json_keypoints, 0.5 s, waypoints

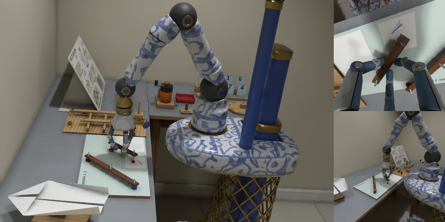R 404 90 54, -1 -2 -100, 71 71 -2, 26, tips 0 -22 147, 17 11 146, -18 11 146. Base. Camera 420 1538 862, -11 -91 -40, -99 7 10
{"arm": {"points": [405.0, 92.7, 174.0, 387.5, 73.8, 54.6, 420.1, 106.6, 53.6], "thumb": [0.0, -22.1, 146.8], "index": [16.7, 10.7, 145.9], "middle": [-18.3, 11.3, 146.3]}, "base": [0.0, 0.0, 0.000]}

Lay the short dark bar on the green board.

{"arm": {"points": [403.7, 93.1, 170.5, 389.3, 75.7, 50.7, 419.1, 105.5, 50.2], "thumb": [0.0, -19.2, 145.8], "index": [16.1, 8.9, 145.3], "middle": [-17.8, 9.5, 146.0]}, "base": [0.1, -0.1, 0.000]}
